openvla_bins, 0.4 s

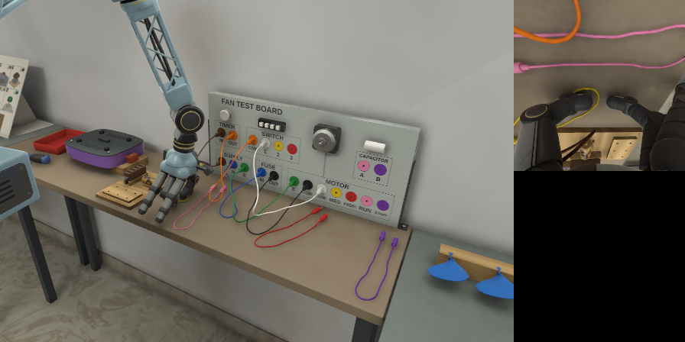R -241 91 1128, -18 88 44, -44 33 -83, 21, tips 0 -23 157, 30 125 157, 0 22 160, -30 125 157. Camera 601, 2 -89 -45

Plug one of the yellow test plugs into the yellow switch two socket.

128 128 128 128 128 128 22 128 132 128 128 128 128 128 124 128 128 128 128
